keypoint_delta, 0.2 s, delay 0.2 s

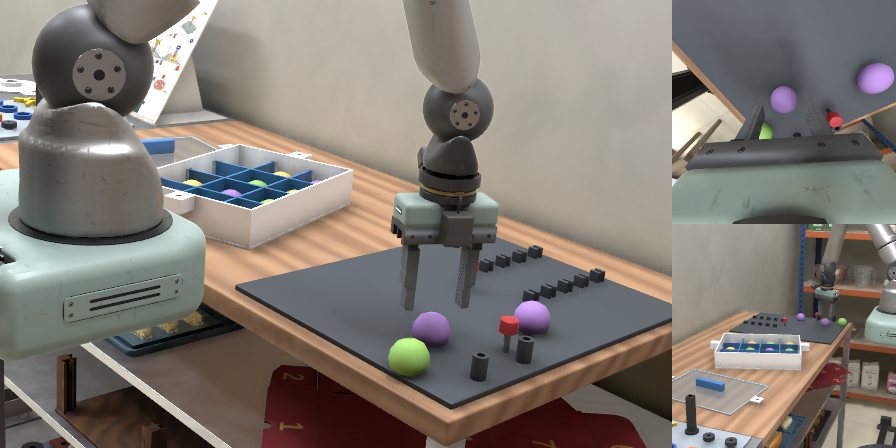R 153 434 1086, 0 100 0, 96 0 27, 58. Base. Camera 499, 3 31 95, 100 -8 0

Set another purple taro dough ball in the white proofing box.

R500532500500500500500500500 B500500500
